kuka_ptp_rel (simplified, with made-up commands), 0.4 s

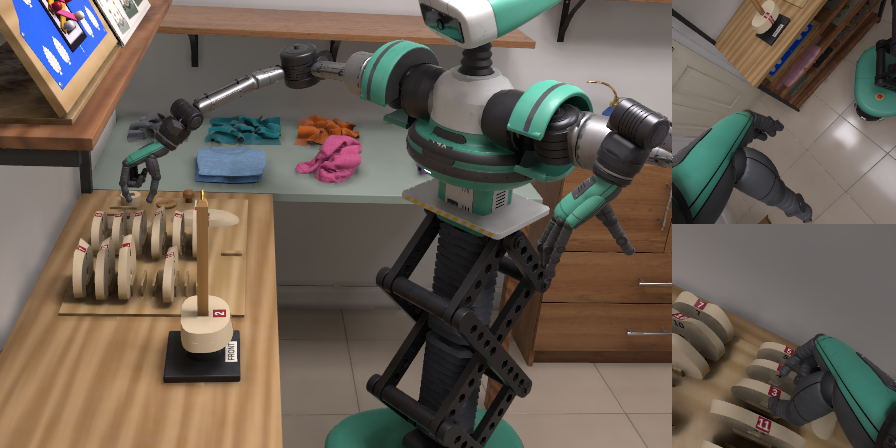R joints 43 87 -53 88 68 -39 55, 517 -547 141, 17 21 -96, 80 -60 1, 17, tips 15 24 124, 15 70 125, 6 44 74, -10 41 66, -21 39 60. L joints 69 97 -42 97 109 -101 -43, 338 494 362, -23 27 -93, -60 72 36, 96, tips 15 12 123, 21 -106 124, 4 -106 125, -13 -107 122, -28 -104 102. Torso joints 286. Base. Camera 1418 1063 910, -63 -66 -41, -74 67 6

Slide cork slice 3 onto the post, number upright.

R: PTP_REL {A1 -0.17, A2 -0.19, A3 -0.05, A4 -0.70, A5 0.79, A6 0.39, A7 -0.87}
R: GRIP(17.7)
L: PTP_REL {A1 0.01, A2 -0.12, A3 0.07, A4 0.05, A5 -0.08, A6 -0.07, A7 0.15}
